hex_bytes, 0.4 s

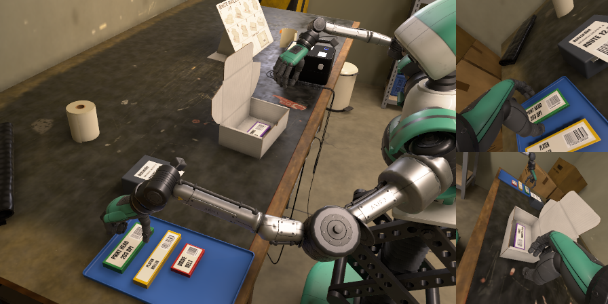R 253 599 1269, -9 99 -8, -74 -12 -66, 33, tips 15 23 125, 21 71 125, 4 71 125, -13 72 121, -27 73 109. L -191 682 608, 0 100 0, 93 0 -37, 67, tips 15 -6 125, 23 -88 126, 6 -88 125, -10 -40 66, -21 -39 60. Base. Camera 748, 3 59 81, 100 -5 0

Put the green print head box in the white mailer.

800800800800800800A778008008008008008008008008008008008008008008008047D98908008008005797FF7E08017FF80C80080081C8008008007F2800800800800800800
